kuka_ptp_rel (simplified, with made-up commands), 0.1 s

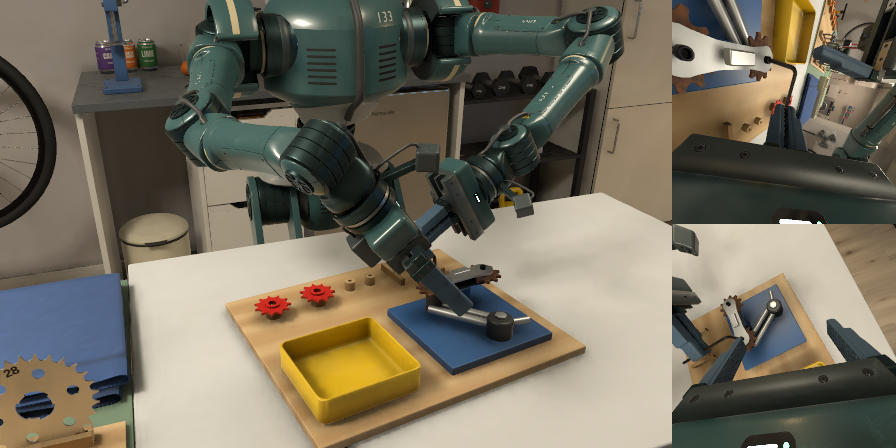R joints 74 18 -54 44 -85 80 -64, 647 -87 930, 9 66 -74, 99 -13 0, 110. L joints 96 27 -119 94 -8 12 -1, 508 -54 907, 19 -86 -48, -2 -49 87, 3. Torso joints 346. Base. Camera 1186 -393 1271, -87 29 -41, 32 95 -1

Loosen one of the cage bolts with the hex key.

R: PTP_REL {A1 0.03, A2 -0.06, A3 -0.01, A4 -0.14, A5 0.00, A6 0.01, A7 -0.06}
L: PTP_REL {A1 0.18, A2 -0.38, A3 -0.06, A4 -1.53, A5 1.09, A6 2.46, A7 1.49}
L: GRIP(0.4)
